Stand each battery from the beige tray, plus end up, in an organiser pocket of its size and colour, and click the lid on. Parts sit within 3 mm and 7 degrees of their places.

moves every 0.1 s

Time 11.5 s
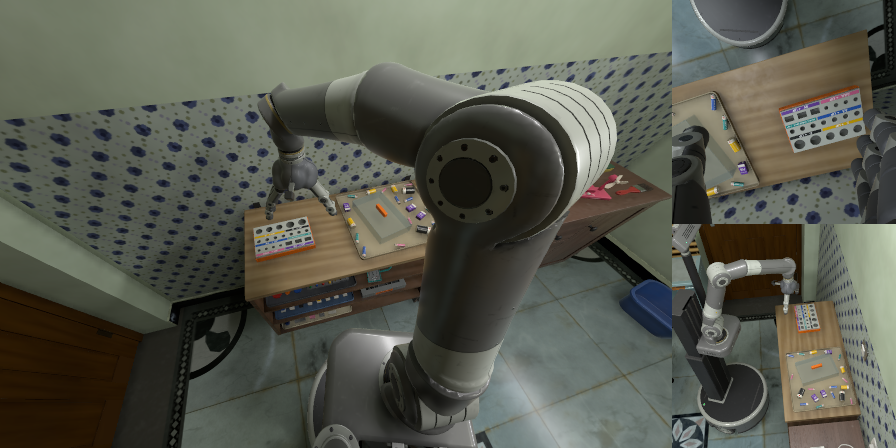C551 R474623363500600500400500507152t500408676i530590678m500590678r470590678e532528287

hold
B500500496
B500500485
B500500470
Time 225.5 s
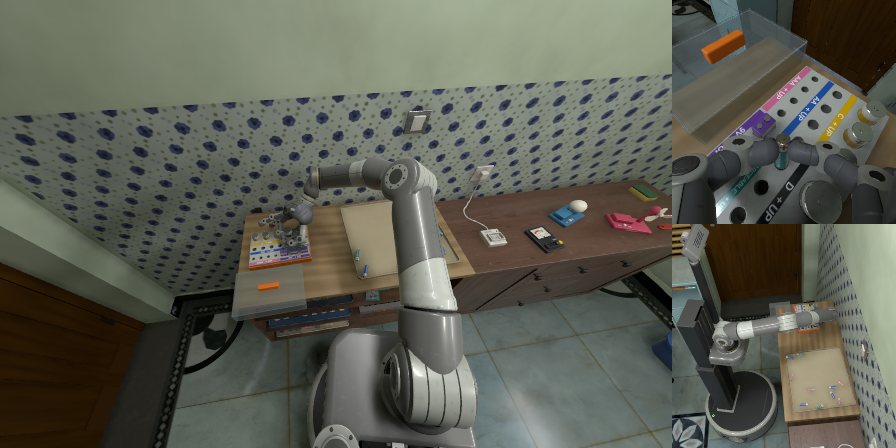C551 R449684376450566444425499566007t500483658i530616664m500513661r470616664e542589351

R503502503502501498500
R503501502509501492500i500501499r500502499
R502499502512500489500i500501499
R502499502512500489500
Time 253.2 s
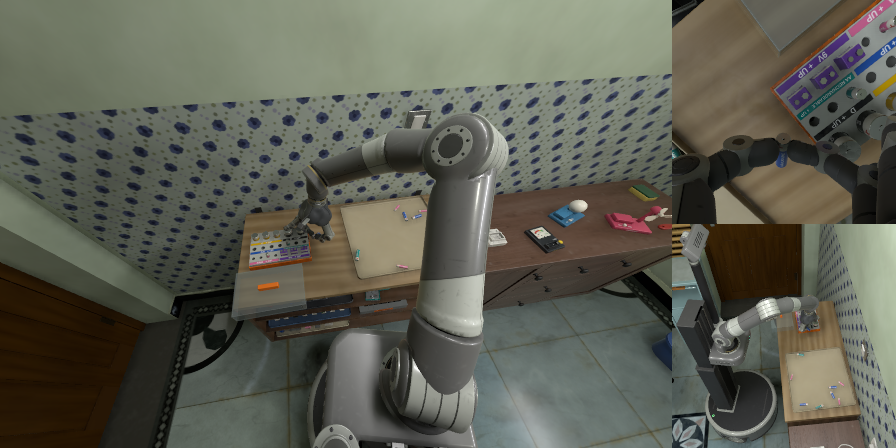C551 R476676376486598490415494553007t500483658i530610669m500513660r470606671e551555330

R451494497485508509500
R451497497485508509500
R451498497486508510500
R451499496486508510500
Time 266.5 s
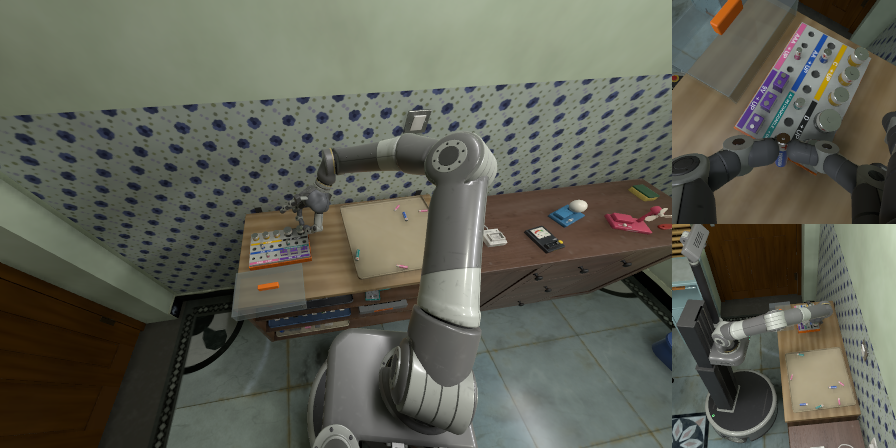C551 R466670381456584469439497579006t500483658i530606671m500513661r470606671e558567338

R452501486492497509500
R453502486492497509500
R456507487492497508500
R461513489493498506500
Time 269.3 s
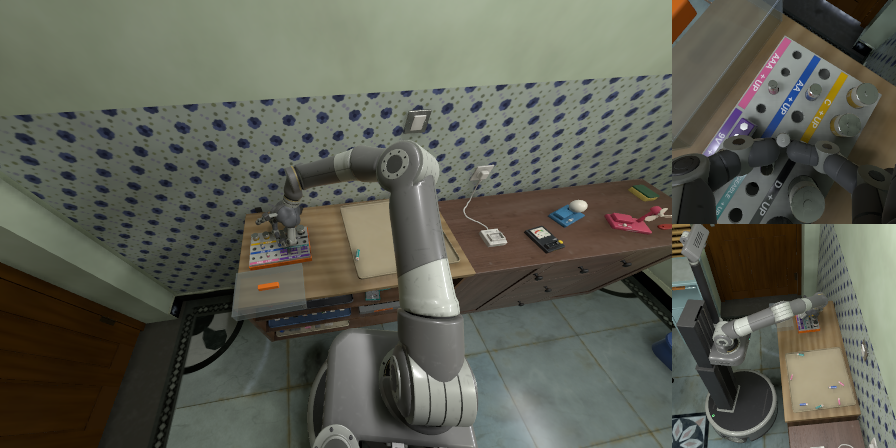C551 R444684377467590473435499576007t500483658i530618663m500513661r470617663e537574344

R501502501510500488500
R500503499509500489500i500501499r500501500
R498503499510500489500
R499503499509500490500
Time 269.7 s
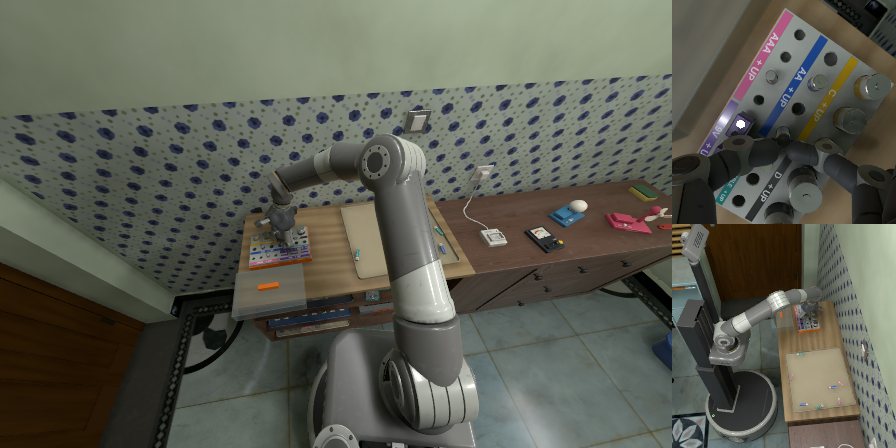C551 R444686377482598487435499576006t500483658i530619662m500513661r470618662e526567339

R499502499505500494500t500501499i500499500
hold
R501500500501499499500
hold
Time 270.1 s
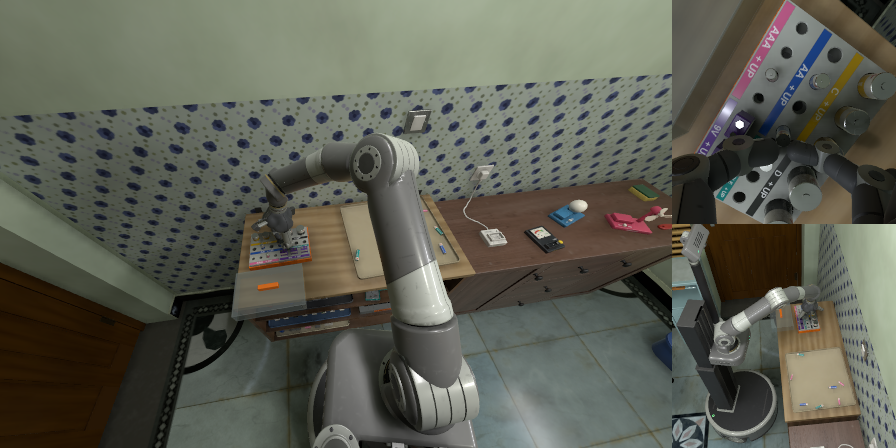C551 R444687377486599490435499576007t500483658i530617663m500513661r470618663e522565336

R499500499500500500500
hold
Rm500499500
Rt500499500m500501500
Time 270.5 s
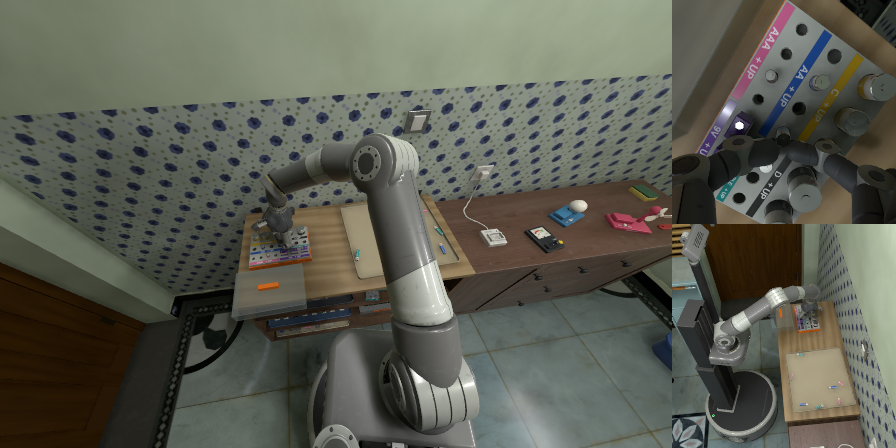C551 R444687377486599490435499576007t500483658i530617662m500513661r470618663e522565337

Rt500497500m500502500
R501500500m500503500
Ri500501499m500504500r500501499
Rt500499500i500504497m500502500r500503497
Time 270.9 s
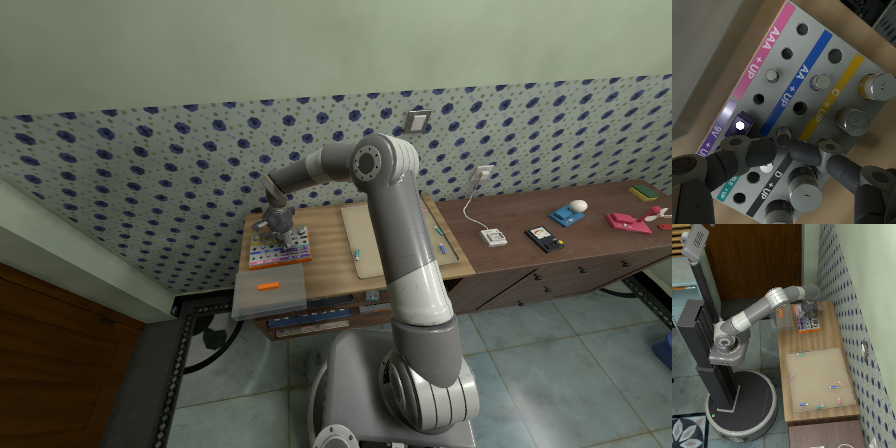C551 R444687377486599490435499576013t500481658i530618662m500516661r470618662e522565337

Rt500501500i500505496r500505496
R500498500i500505496m500500499r500505496
R502489501i500504497
R506480502501499500500r500502499
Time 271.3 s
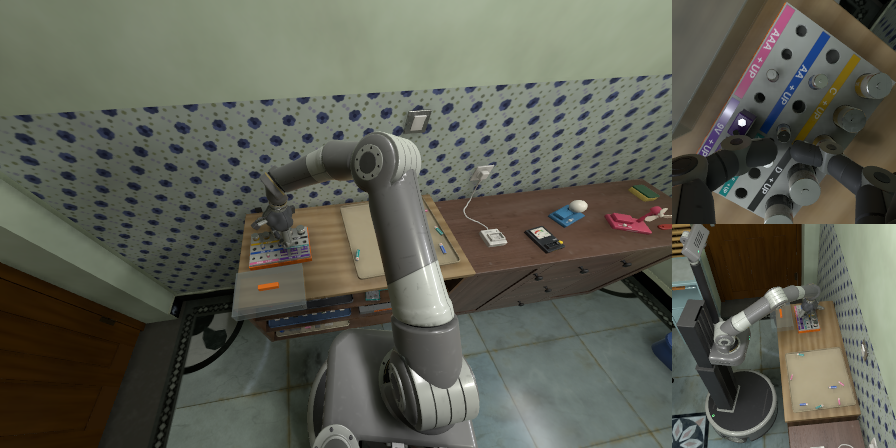C551 R445683377486599490435498576012t500481658i530624657m500516660r470623658e523564336

R522481506502495498500
R539489510504492497500t500498500m500501500
R548495514505491496500
R551498514505490496500m500501500r500501499
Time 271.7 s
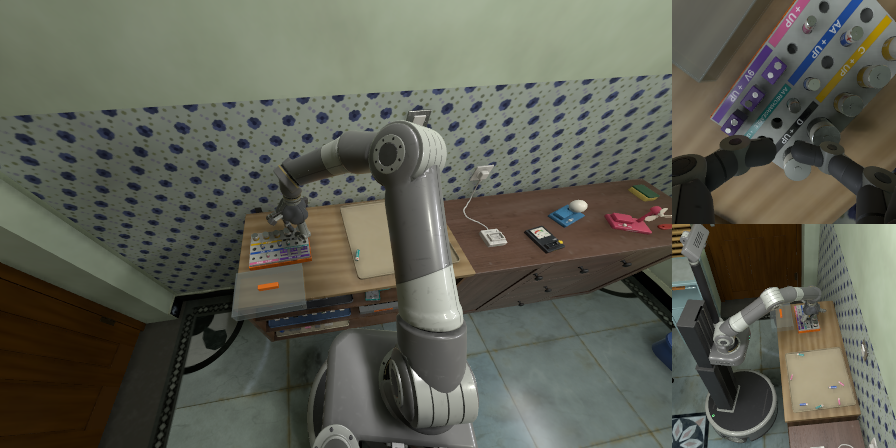C551 R459679381491599495427497569013t500480658i530625657m500517660r470624658e530557332

R550500514505490496500e525490494
R550501514506490496500
R550500514506490497500
R550500513506490497500
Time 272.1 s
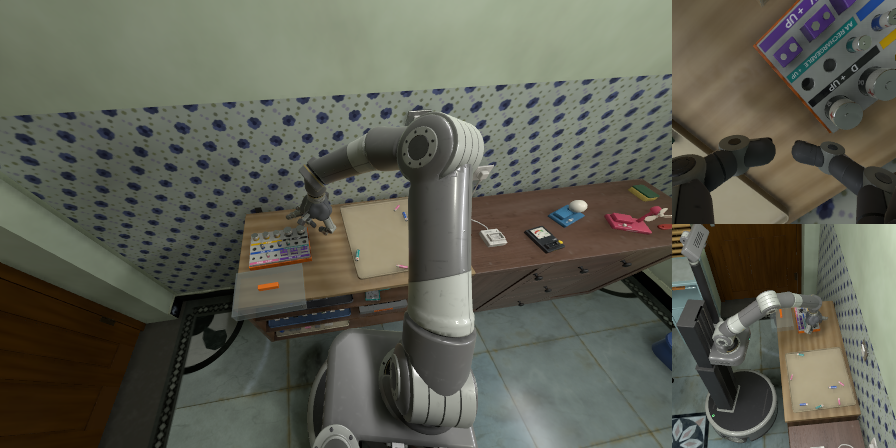C551 R484679389496600503416495554015t500480658i530625657m500518660r470623658e541553329

R551501514506490497500
R551502514506490497500
R551502514506490498500
R551502514507490498500
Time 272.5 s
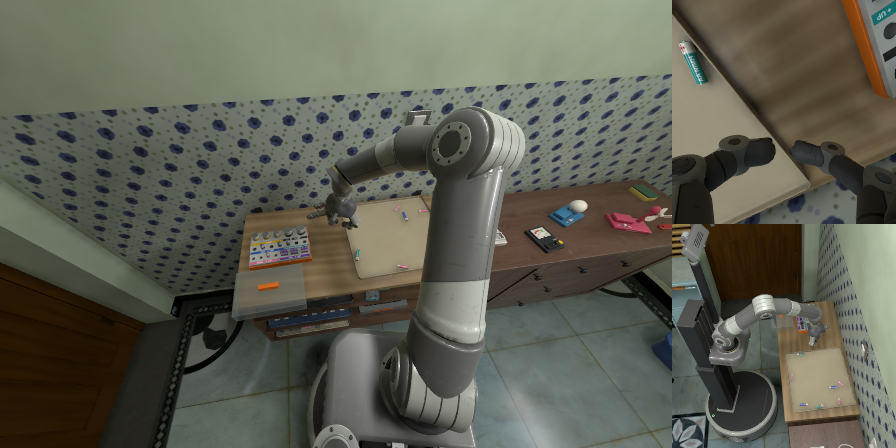C551 R504680394498599511409493542015t500480658i530625657m500518660r470623658e551549324

R551503514507491498500
R550503513506491498500e527499492
R550504513506490499500
R551504514507490500500
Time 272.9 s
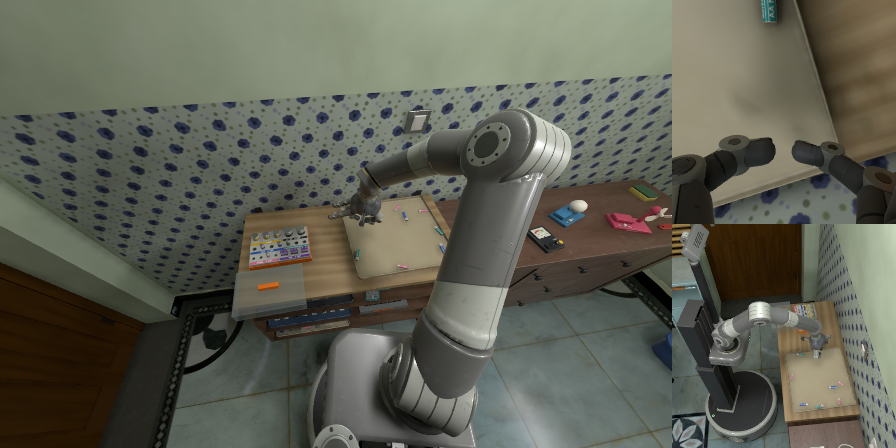C551 R529682401497598522403492525015t500480658i530625657m500518660r470623658e563548321

R551504514507491500500
R551505513507491499500
R551506513507491500500
R550506514507491500500
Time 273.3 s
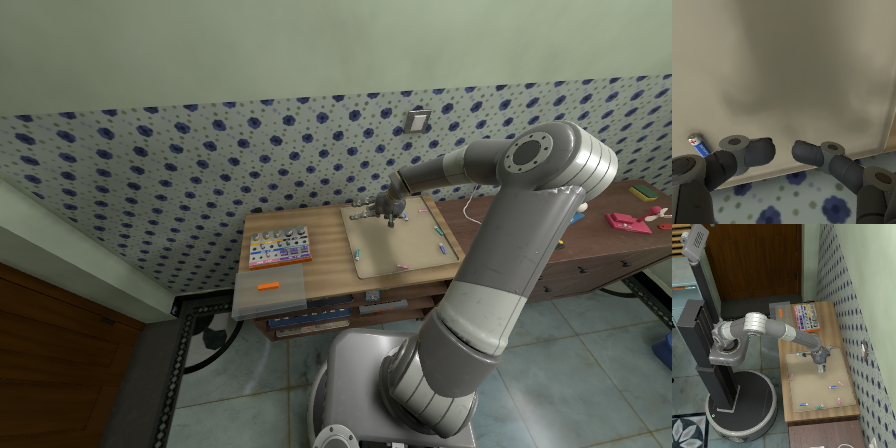C551 R552684408493595531401490509015t500480658i530625657m500518660r470623658e577551317

R552506514507490500500
R551506514507490501500
R550506513507491502500
R546506512506492502500
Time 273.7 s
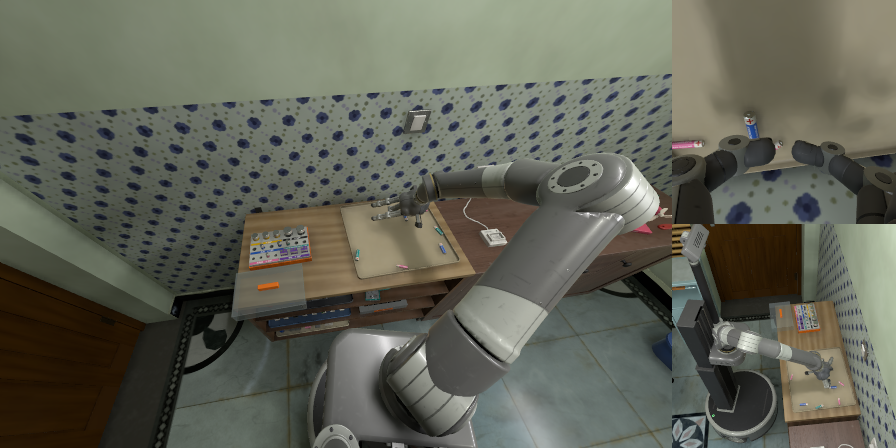C551 R574686414486591539401488494015t500480658i530625657m500518660r470623658e597561312

R532510509504495501500
R517512505503497500500
R505508502
hold
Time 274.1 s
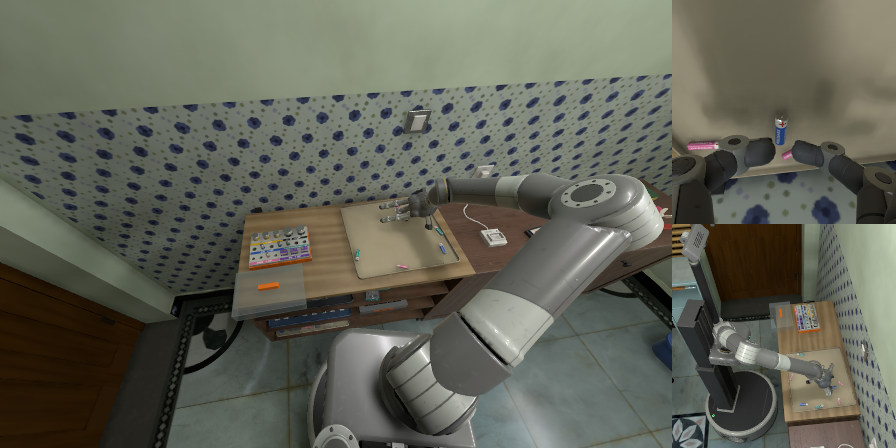C551 R580690416484590541401488489015t500480658i530625657m500518660r470623658e606569310

R500500500
hold
hold
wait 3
R499500500
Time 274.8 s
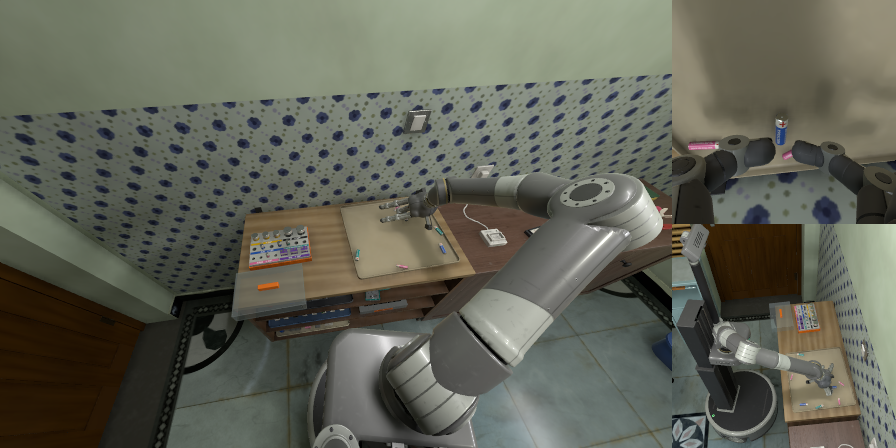C551 R580690416484590541401488489015t500480658i530625657m500518660r470623658e606568310

hold
R499499500
hold
R500504500
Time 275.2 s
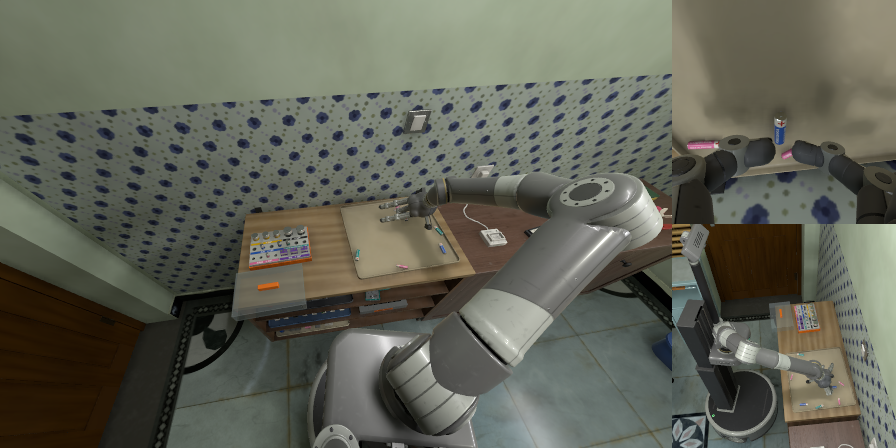C551 R580690416484590541401488489015t500480658i530625657m500518660r470623658e605568310

R500512500
R500515501500501500500
R500512501
R499509500
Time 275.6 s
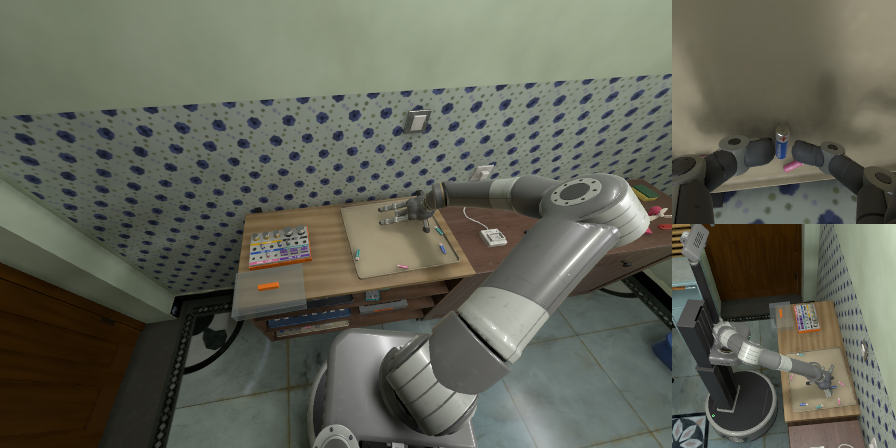C551 R580696416485590541401488490015t500480658i530625657m500518660r470623658e605570313

R499508499
R500506500
hold
hold
Rt500505500m500496500
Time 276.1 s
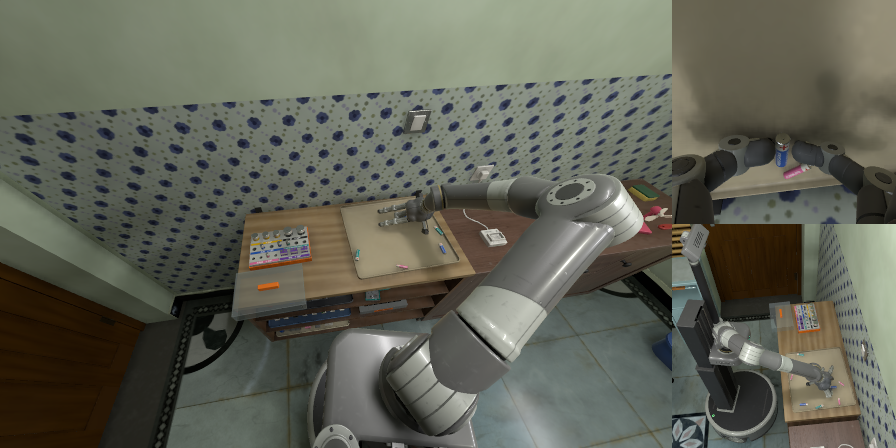C551 R580698416485590541401488490015t500480658i530625657m500518660r470623658e605572314

Rt500506500m500495500
Rm500495500
Rt500504500m500495500
Rt500499499m500499499
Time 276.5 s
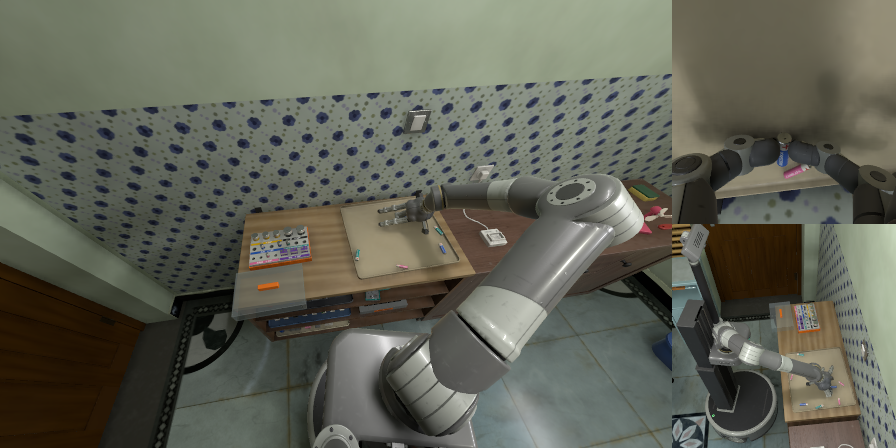C551 R580698416485590541401488490007t500484659i530625657m500514661r470623658e605571314

Rt500500499i500496503m500498498r500499500
R500501500i500494505r500498502
Rt500502499i500494505m500497499
Ri500495504r500500499
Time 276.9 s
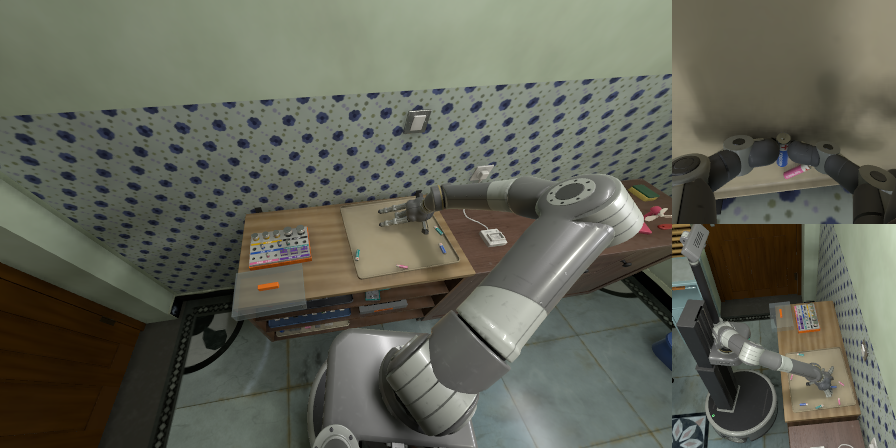C551 R580698416485590541401488490007t500483658i530619661m500513660r470620661e605572314

hold
Rr500499500
hold
hold
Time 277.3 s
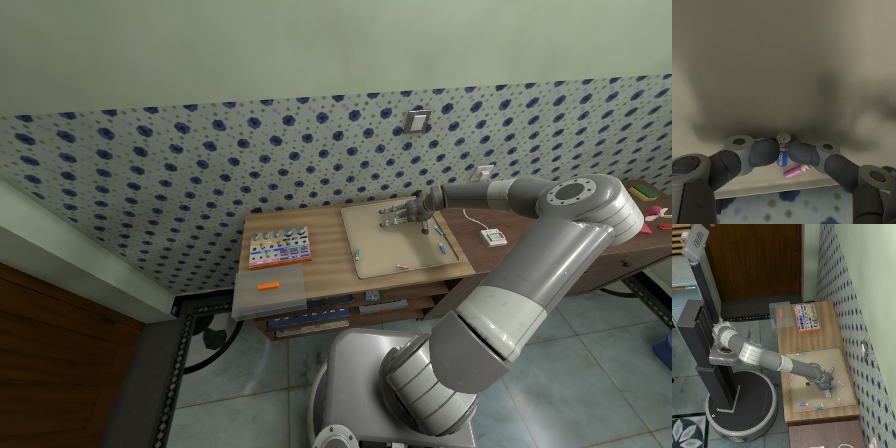C551 R580698416485590541401488490007t500483658i530617663m500513660r470614666e605572314

hold
hold
R501501500
hold
hold
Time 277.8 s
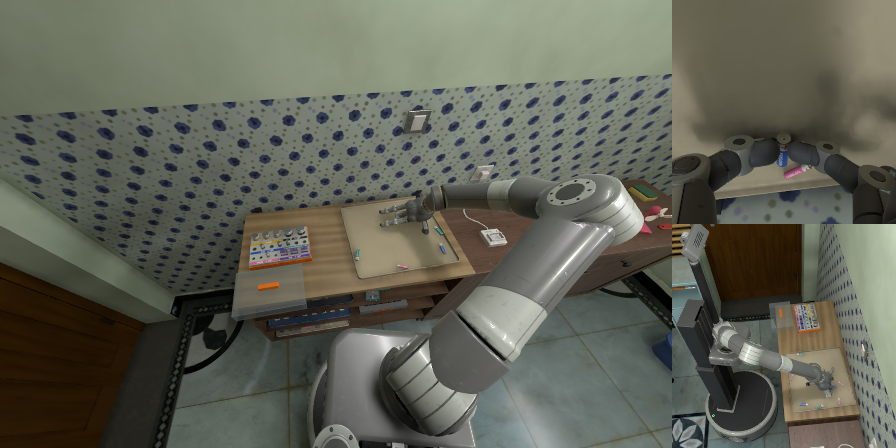C551 R580698416485590541401488490007t500484658i530617663m500514660r470613666e605572314

hold
R500500500i500497502m500496498r500505496
R498497500t500503499i500494504m500495498r500503497
R492489498498502500500i500493505r500502498
R482482495496504500500i500494504r500501499
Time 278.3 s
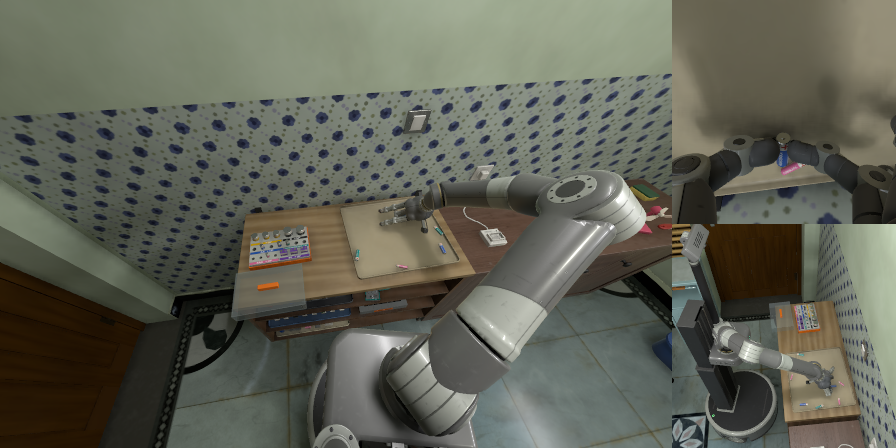C551 R578695415485591540401488492007t500484658i530611668m500513660r470611668e603570314

R467481492493506499500i500495503e471475507
R455483489489509498500e461474513
R449484487488510499500e457477514
R449485486488510499500i500498501r500504497e460482512
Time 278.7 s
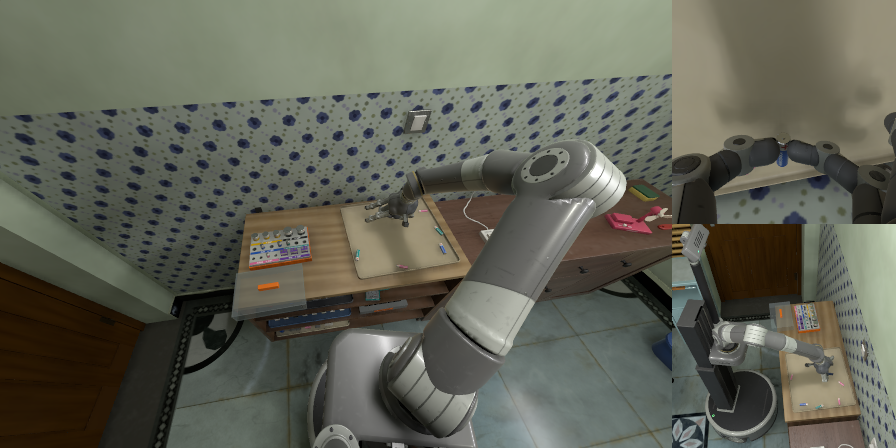C551 R561688411491595529401489505006t500484658i530607670m500513660r470610669e588559318

R450485486488510500500
R451484487488511501500
R450485487488511501500
R450486487488510502500
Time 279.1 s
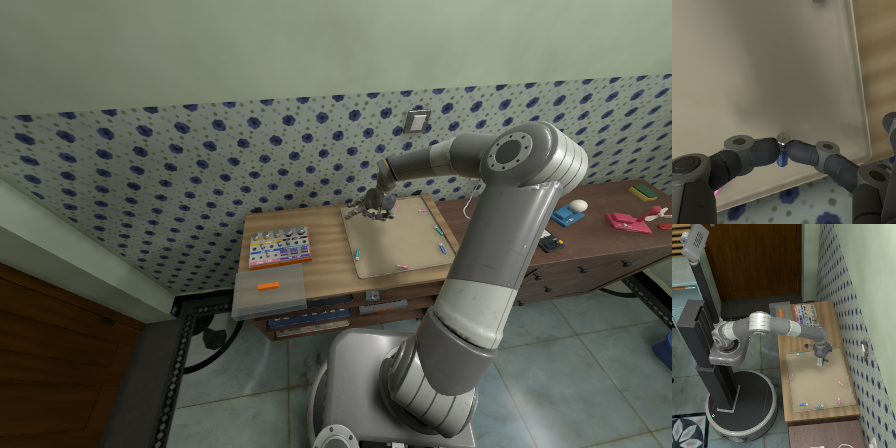C551 R539681404494599513403491523006t500484658i530606670m500513660r470610669e574554322

R450487487488510503500
R450488487488511503500
R450489487488511503500
R450490487488511504500
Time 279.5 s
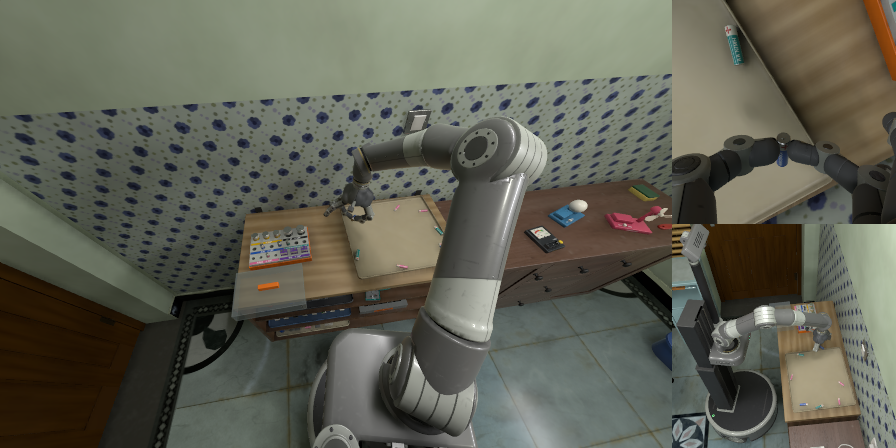C551 R515675397490599495410493543006t500484658i530606670m500513660r470611669e564554327

R450491487488511505500
R451492487489511506500e489511513
R451494486490511506500e491511513
R451495486490511506500
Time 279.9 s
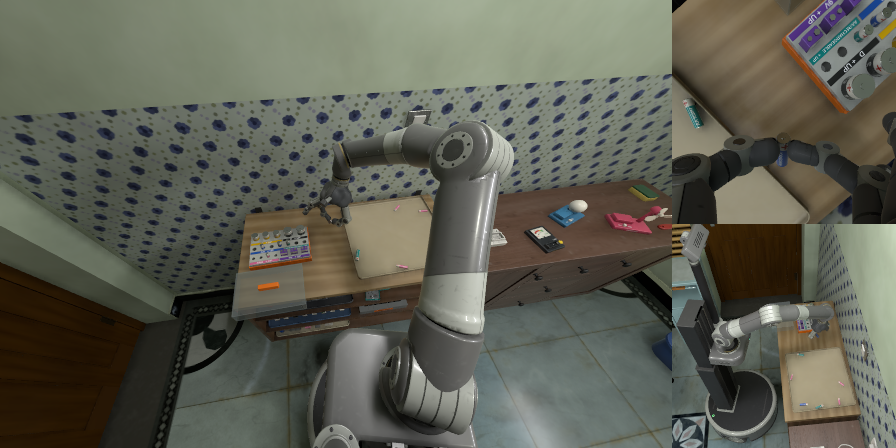C551 R492672391480596481419495559006t500484658i530606670m500513660r470611669e557559332

R451496486490511507500
R450497486490512508500
R451498485490512508500
R451498486491512508500
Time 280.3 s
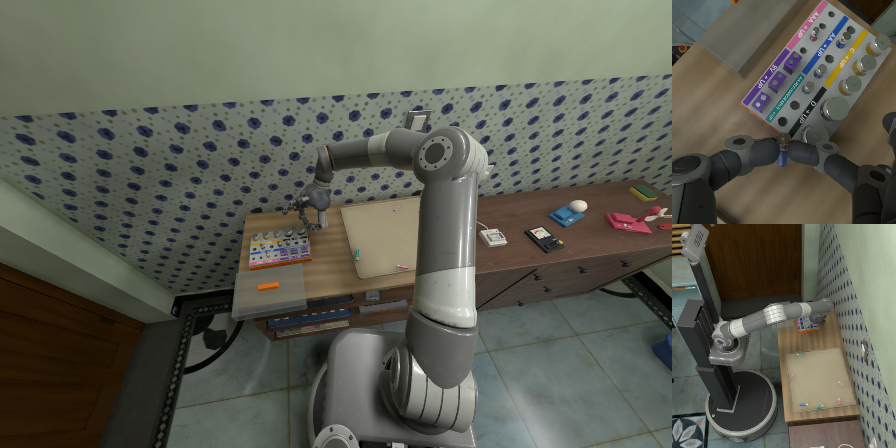C551 R470671384466590472432497573006t500484658i530606670m500513660r470611669e552563337

R450499486491512509500
R450500485492512510500
R451500485493512510500
R452501485493512510500
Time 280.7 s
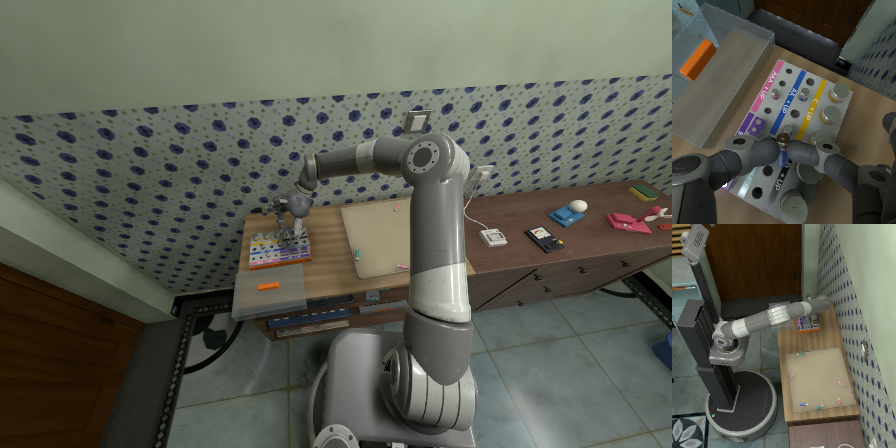C551 R447671378449580469446499584006t500484658i530606670m500513660r470611668e548568341

R454506486494511510500
R459512488495510510500
R477517493497507506500e503521511
R493519498e504517508
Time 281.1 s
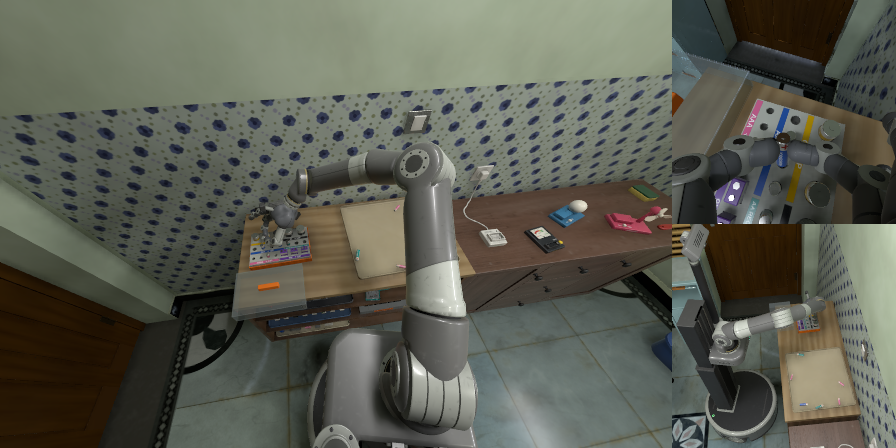C551 R433676373438573470457500590006t500484658i530606670m500513660r470611668e546576345

R501513500e503509504
R501505500e502503501
Re501500500
hold
hold
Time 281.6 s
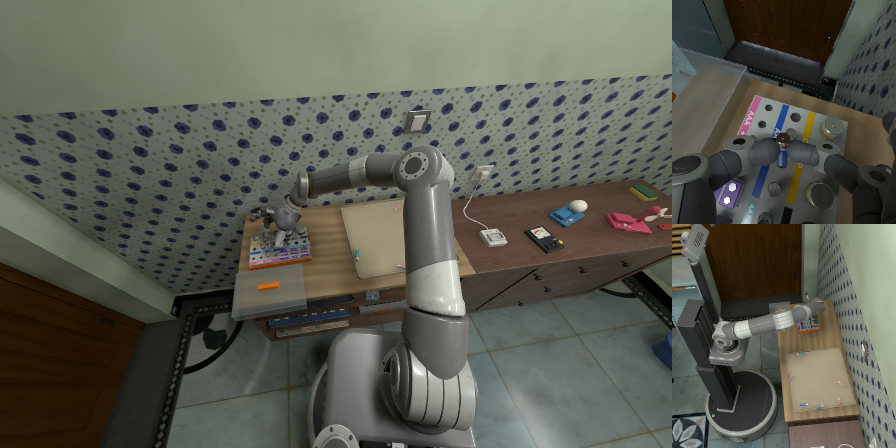C551 R433679373438572470457500590006t500484658i530606670m500513660r470611668e547578346

hold
R501503500t500502499i500501500m500496498
R501507500i500502499r500505496
R500509501i500504498m500497498r500506496
R499507501i500505497r500507495
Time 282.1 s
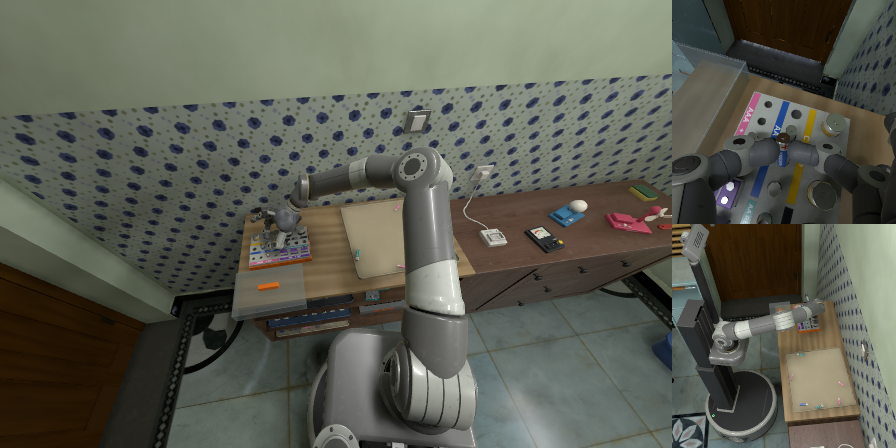C551 R433681373438572471457500590007t500484658i530608669m500513660r470612668e547580347

R500506500t500501499i500505497r500506495
R500504499499500501500i500505497r500504497
R500503499498500503500i500504497
R500502500498500505500i500503498m500498499r500504496
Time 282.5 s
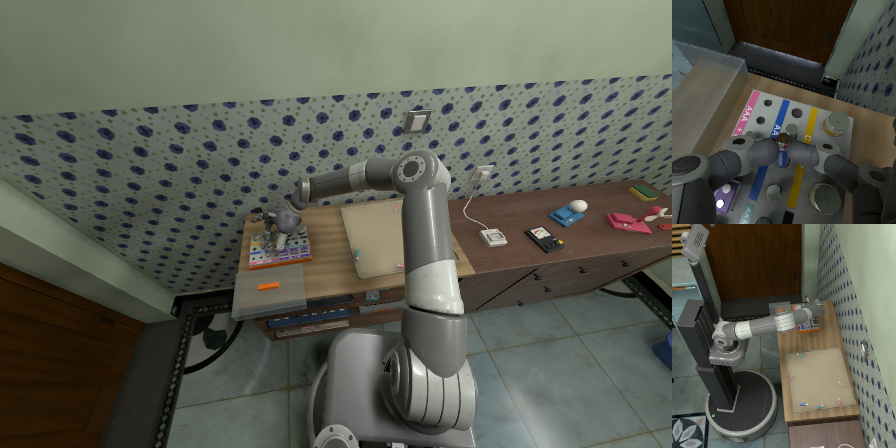C551 R433683373436571469457500590007t500483658i530614666m500513660r470617664e548583348

R501502501497500506500i500502498
R503503501498500505500i500502498
R503502501501500497500r500505496
R503500501505500489500
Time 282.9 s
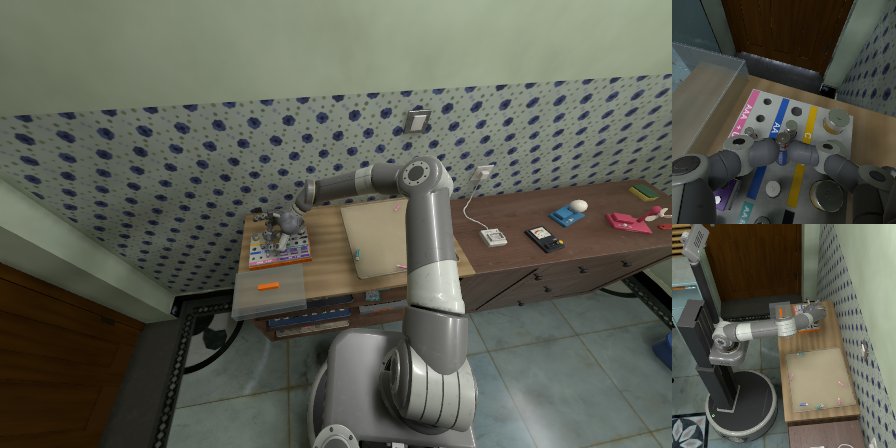C551 R433684374434568468457500590007t500483658i530616664m500513660r470615665e550586349

R502499500507500486500i500501499
R503499501507500486500
R504499502507500485500i500501500
R502499501507500485500i500501500
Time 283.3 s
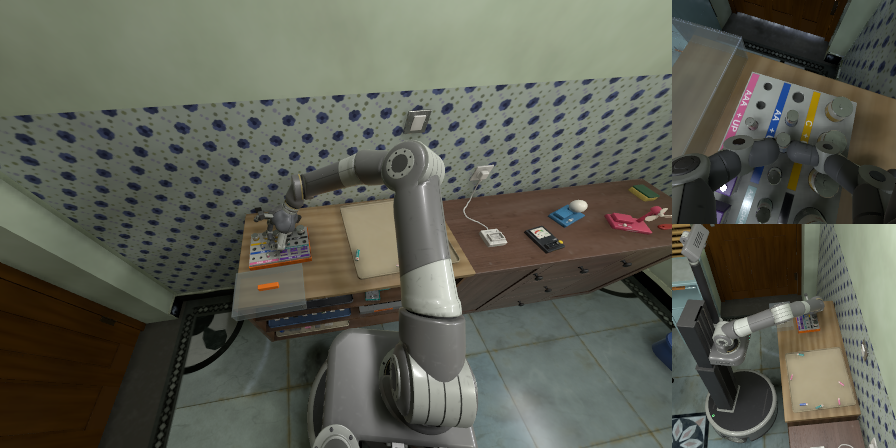C551 R435684374450583476457500590007t500483658i530617663m500513660r470619662e537573343

R501500501507500485500
R502500501507500485500
R501502500507500486500
R499505499507499487500
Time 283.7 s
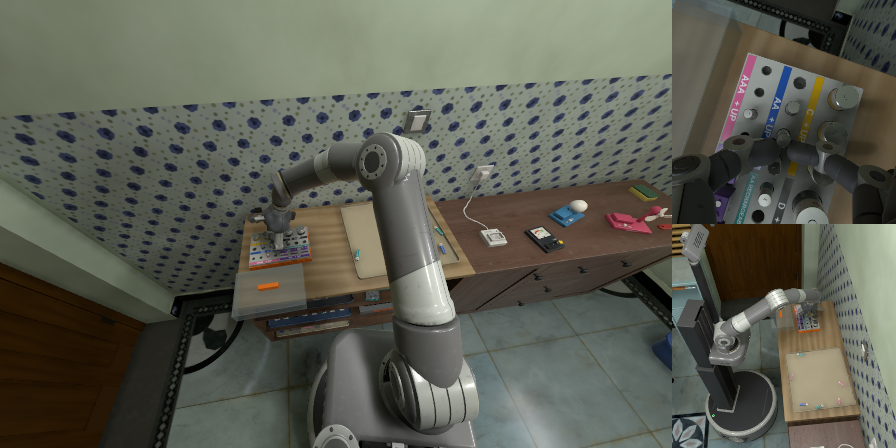C551 R436685375469594485457500590007t500483658i530618663m500513660r470619662e523564336

R498507499506499487500
R499506500506500488500
R499503500504500493500
hold
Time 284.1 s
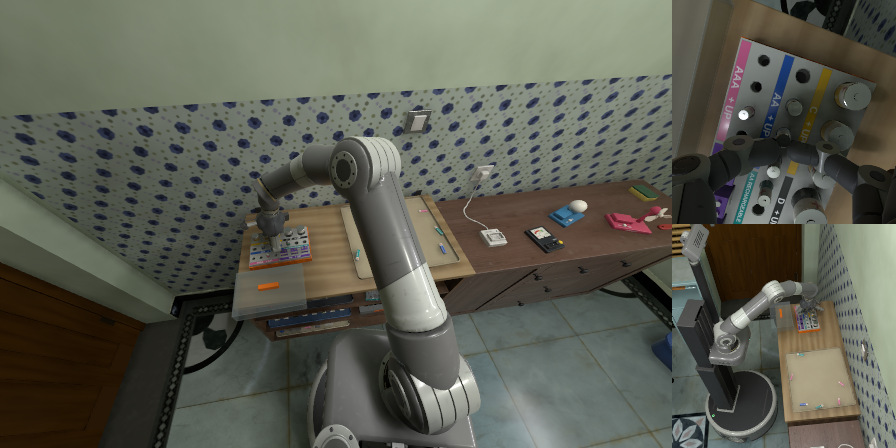C551 R436688375484598492457500590007t500483658i530618663m500513660r470619662e512563332

hold
R500500499
R499500499500500499500
Rt500501500m500499500r500501499
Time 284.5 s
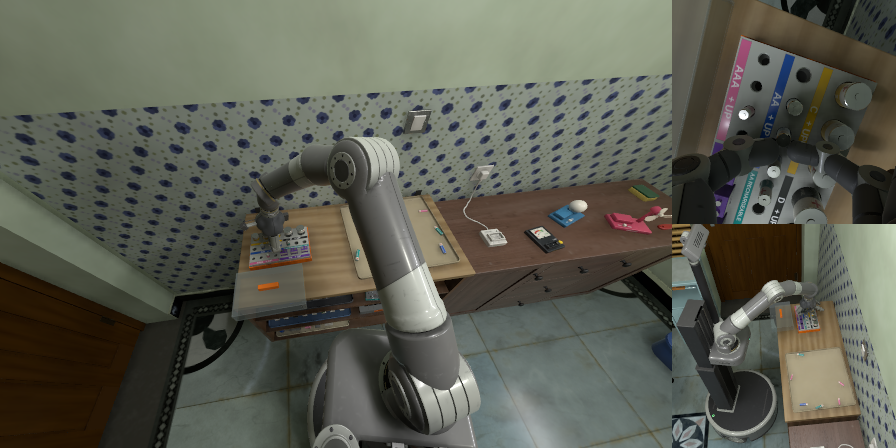C551 R436688375485599493457500590007t500483658i530618663m500513660r470619662e511563331

R500500499500500500500t500500499m500499500r500501500
Rt500498500m500502500
Rt500497500m500503500
Rr500501500
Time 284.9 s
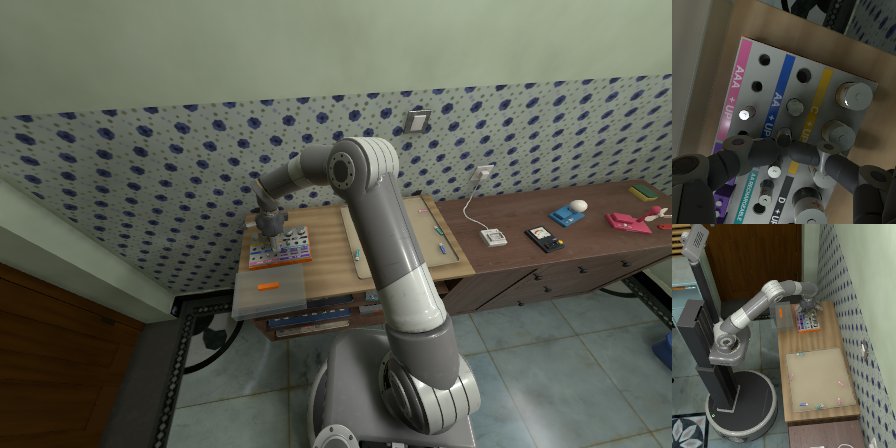C551 R436688375485599493457500590009t500482658i530618663m500515660r470619662e511563331

Rt500499500i500502498m500502500r500501499
R501494501i500504496r500503498
R501483501i500505496r500503497
R510476500501503499500i500505496
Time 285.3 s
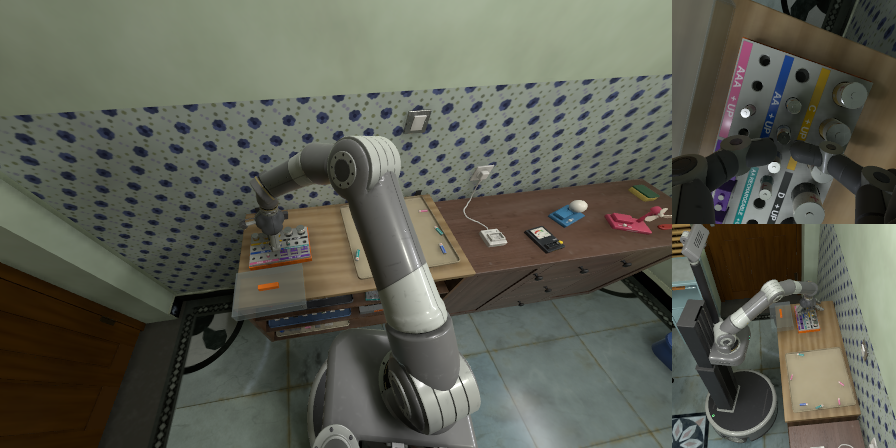C551 R436684375484599493457500590012t500481658i530621660m500516660r470619662e512561330

R528477500502508498500r500505496
R543484501502513497500t500499500m500501500
R550493501502515496500i500501499r500505496
R551499501503516495500
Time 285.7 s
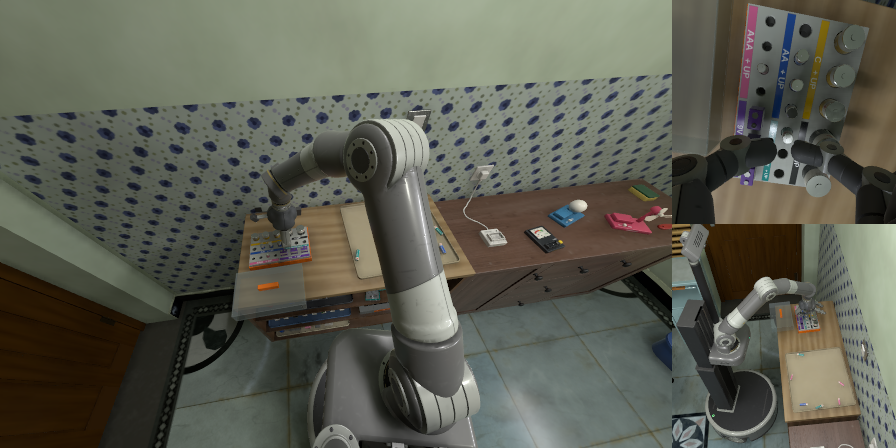C551 R453677376488599498473498596013t500481658i530624658m500517660r470624658e519550322

R552500501503516494500
R552500501502516494500
R552501501501516494500
R552501501501516494500r500502498
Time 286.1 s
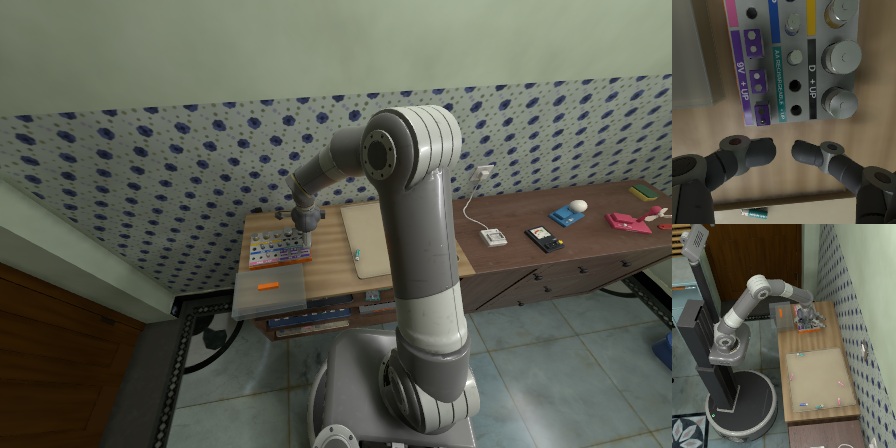C551 R476678376496600504498496600014t500480658i530624657m500517660r470623658e524543315

R551501501501516494500
R551501501501516494500
R552502501500516494500
R552502501500516494500r500503497
